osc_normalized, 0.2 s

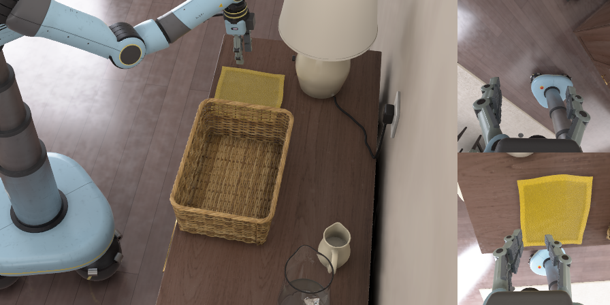R 598 -361 936, 7 -10 -99, -73 -68 1, 42. L 502 241 923, 0 0 -100, 0 -100 0, 104. Camera -306 -1579 2373, 36 51 -78, 81 -58 -1

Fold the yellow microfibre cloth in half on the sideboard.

[0.046, -0.011, -0.078, 0.000, 0.000, 0.000, 0.20, 0.000, 0.000, 0.000, 0.000, 0.000, 0.000, -1.00]
